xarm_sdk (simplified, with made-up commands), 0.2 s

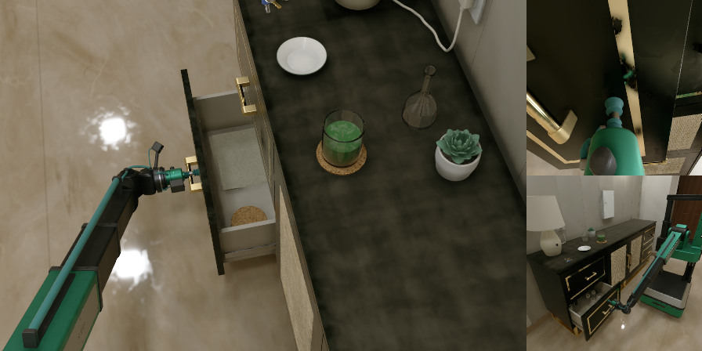R 734 -349 365, 0 -100 0, 0 0 100, 40. Camera -344 -332 1989, 53 -9 -84, -20 -98 -2
arm.set_servo_cartesian([734.4, -348.7, 365.2, 90.2, 0.1, 0.2])
arm.set_gripper_position(850)

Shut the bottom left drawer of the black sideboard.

arm.set_servo_cartesian([734.6, -401.2, 365.2, 90.3, 0.1, 0.0])
